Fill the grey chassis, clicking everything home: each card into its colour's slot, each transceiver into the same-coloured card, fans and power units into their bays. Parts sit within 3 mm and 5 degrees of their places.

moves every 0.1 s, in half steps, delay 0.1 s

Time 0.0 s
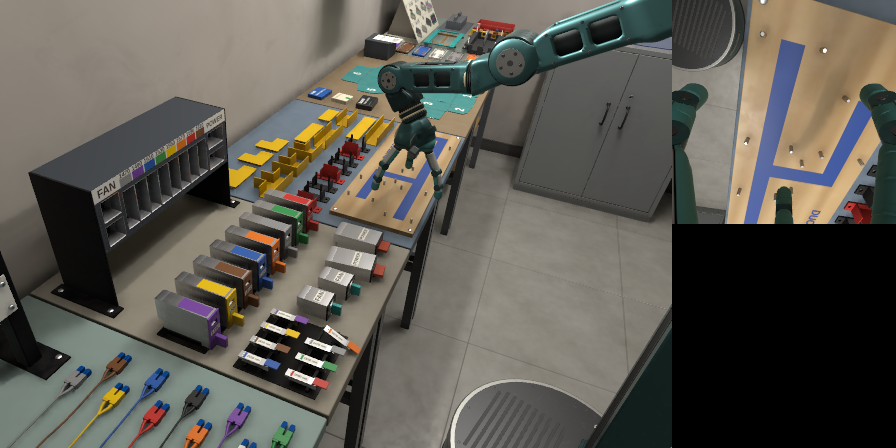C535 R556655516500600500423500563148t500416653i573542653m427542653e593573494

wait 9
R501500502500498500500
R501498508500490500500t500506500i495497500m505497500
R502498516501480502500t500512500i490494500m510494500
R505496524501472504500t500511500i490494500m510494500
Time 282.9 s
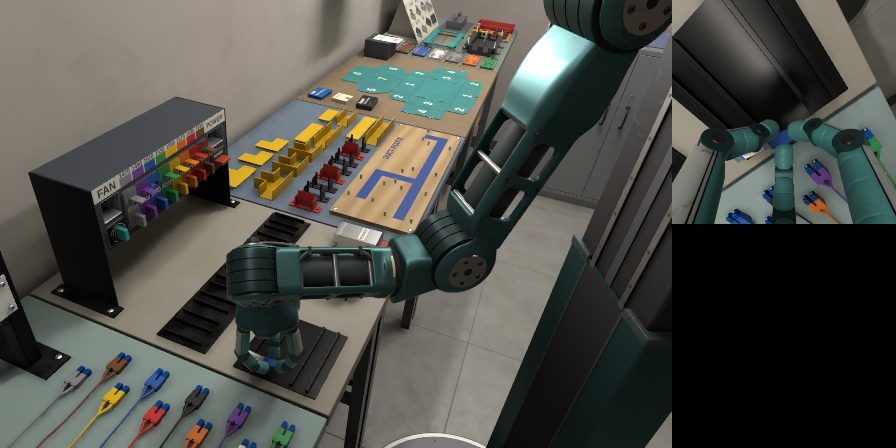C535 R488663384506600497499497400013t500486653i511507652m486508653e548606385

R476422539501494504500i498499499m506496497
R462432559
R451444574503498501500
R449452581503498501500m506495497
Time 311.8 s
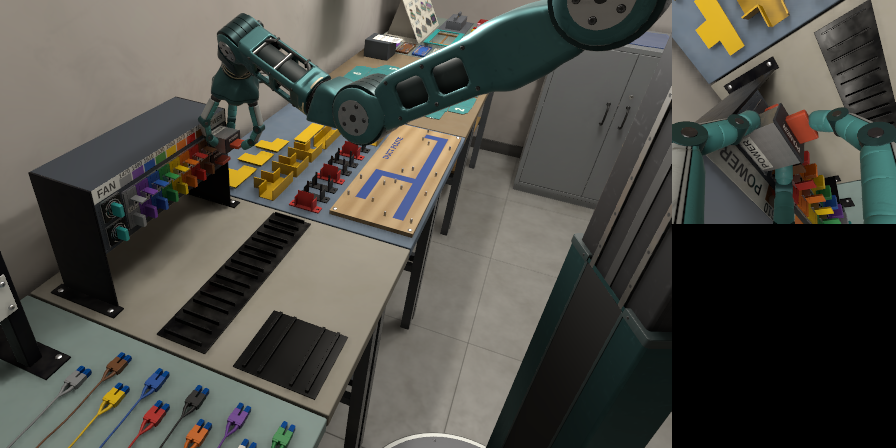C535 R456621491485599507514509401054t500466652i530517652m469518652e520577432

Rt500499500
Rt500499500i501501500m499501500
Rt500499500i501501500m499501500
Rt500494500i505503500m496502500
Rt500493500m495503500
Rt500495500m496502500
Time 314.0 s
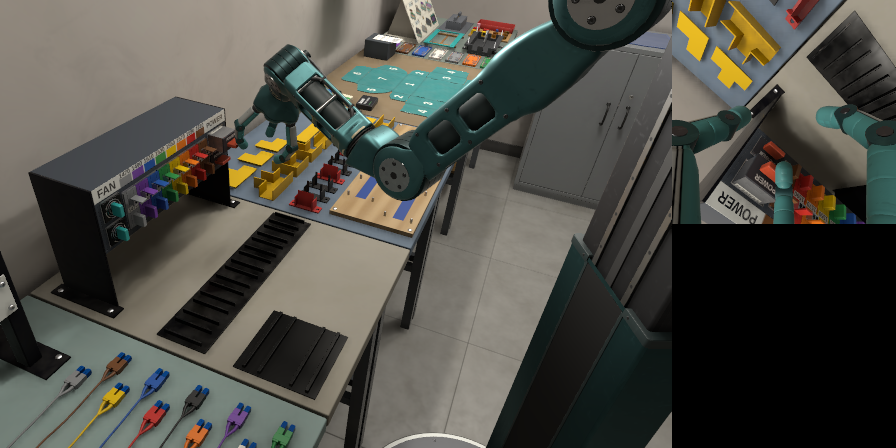C535 R472625493470593524482519403069t500457652i537521652m463521652e536595423

R457500516
R466498511m499501501
R473498508
R472498510m495503501
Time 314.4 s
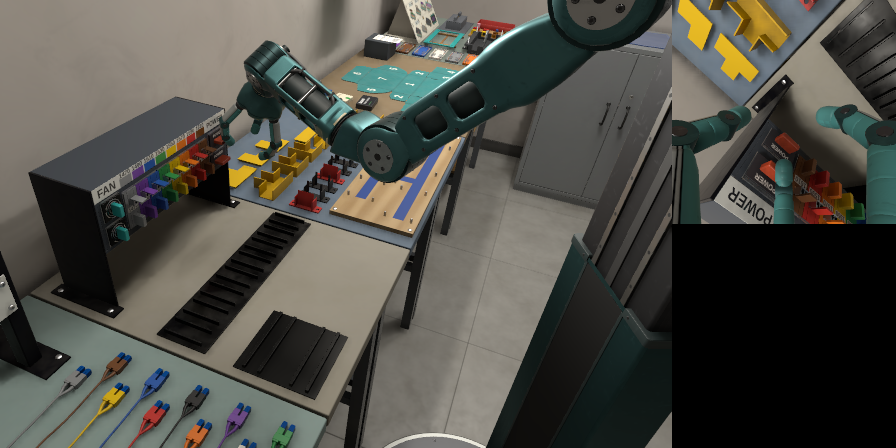C535 R465625495471593523483519403066t500457652i537521652m468518651e530589426

R465500515m491505502
R462500518m487507502
R467502521m483510504
R472502521501506502500m478513505
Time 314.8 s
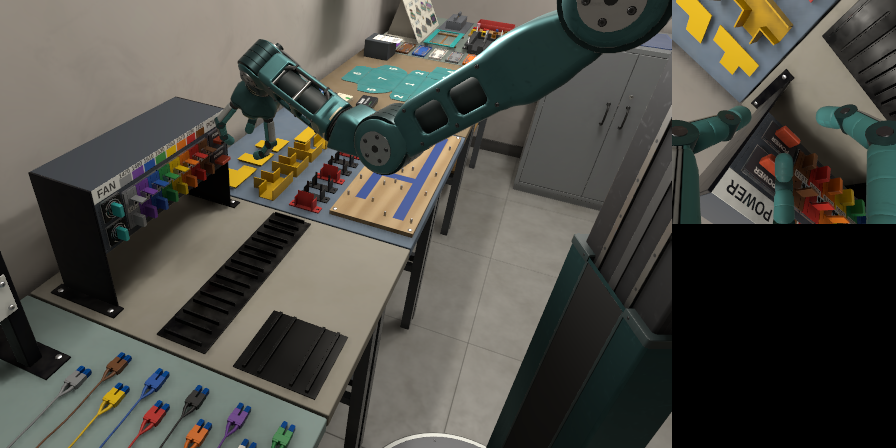C535 R462625495471593523485519403059t500457652i537521652m477513648e527587427

R474502522m474515505
Rm471517505
R478502521i501501500m468519504
R497502514t500494500i506503500m460523502
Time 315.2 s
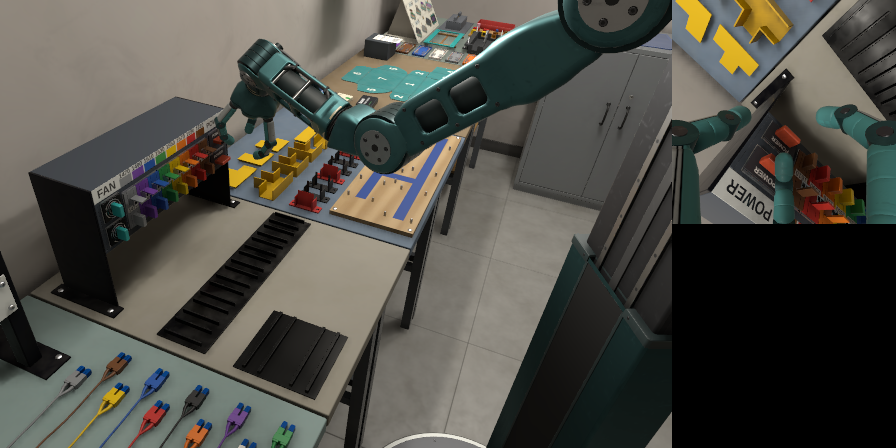C535 R462625495471593522485519403060t500457652i537521652m476514649e527586427

R518502502t500488500i511506500m452528498
R538500477501502502500t500487500i511507500m450529494
R553494446498498501500t500492500m454527491
R549486418499490498500i504502500m467519490
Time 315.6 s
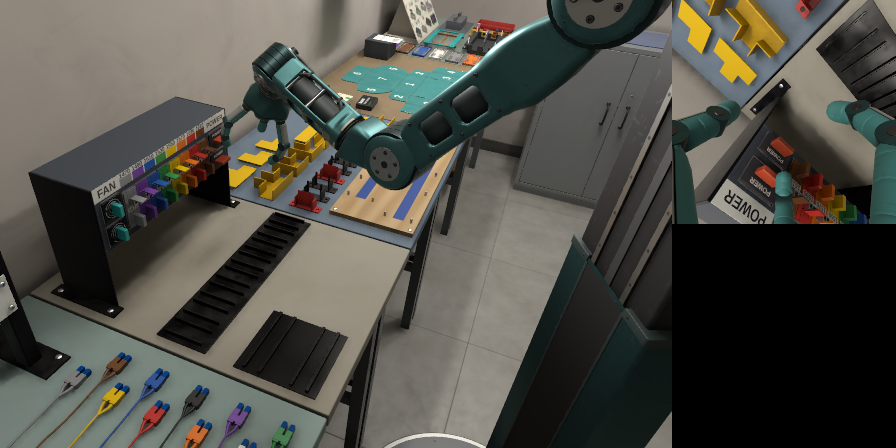C535 R469625493470593523484519403104t500444653i547527652m439535652e533592425

R543482403499486496500m505497501
R536480401499482496500m525486507
R532482407497480497500m527484507
R529484410497480497500m518490503
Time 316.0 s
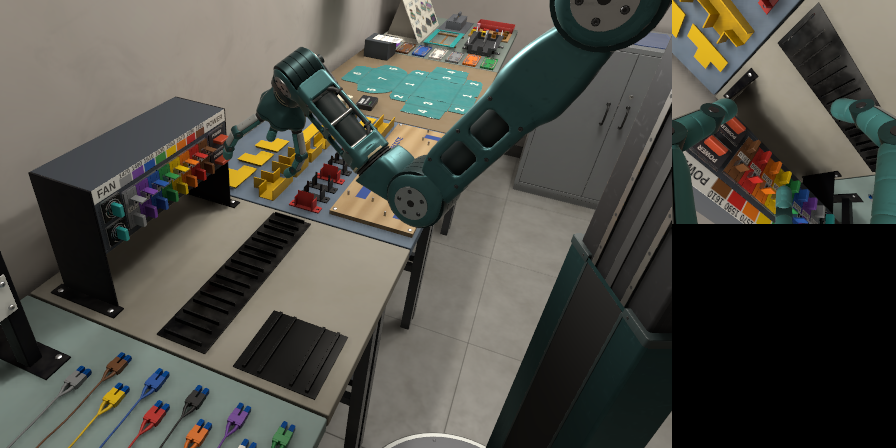C535 R477621473469593520495519402108t500443653i550529652m438536651e542601414

R525484412497480497500
R521486424497484497500
R516490441497488499500
R510494469
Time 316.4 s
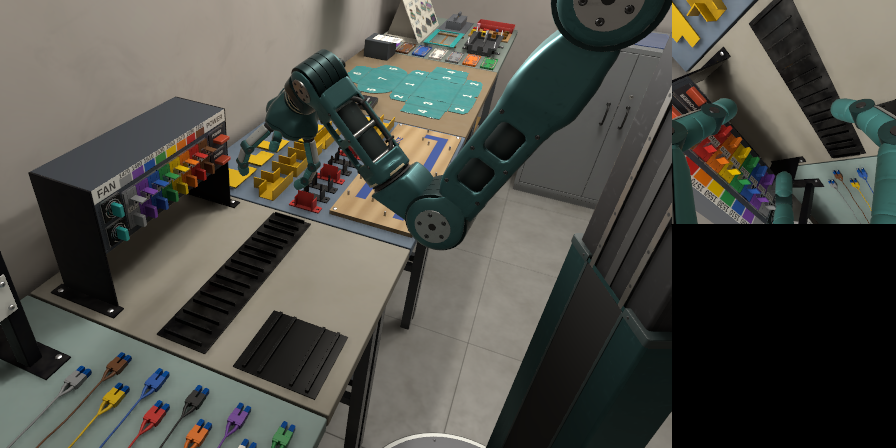C535 R482618457468594515507518402099t500443653i550529652m450529652e548605406

R505498490499496498500
hold
hold
hold
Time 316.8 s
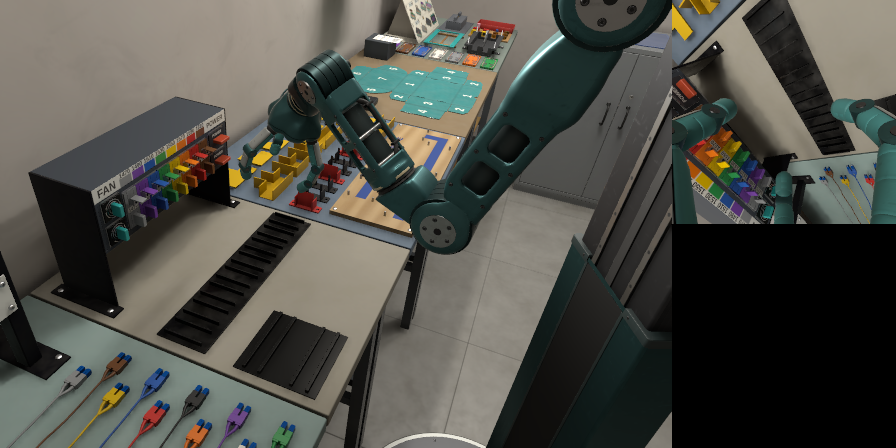C535 R483617454469594513510517402099t500443653i550529652m450529652e550606405

hold
hold
hold
hold
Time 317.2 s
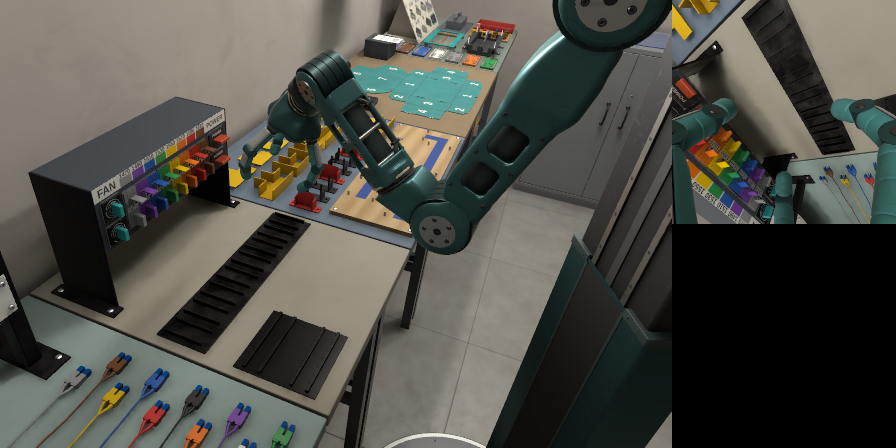C535 R483617454469594513510517402099t500443653i550529652m450529652e550606405

hold
hold
hold
hold
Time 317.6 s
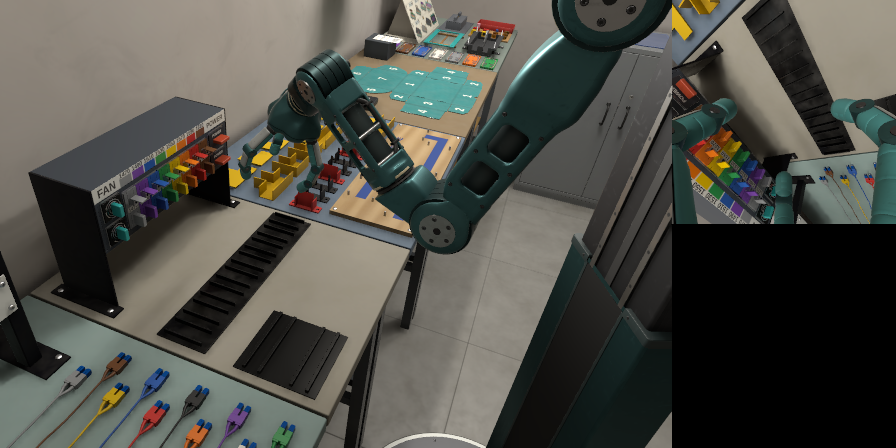C535 R483617454469594513510517402099t500443653i550529652m450529652e549606405

hold
hold
hold
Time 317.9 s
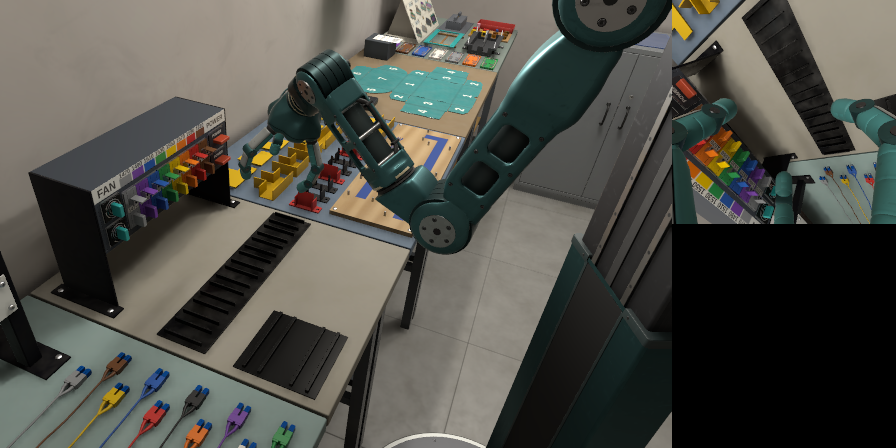C535 R483617454469594513510517402099t500443653i550529652m450529652e549606405

hold
R500500500
done
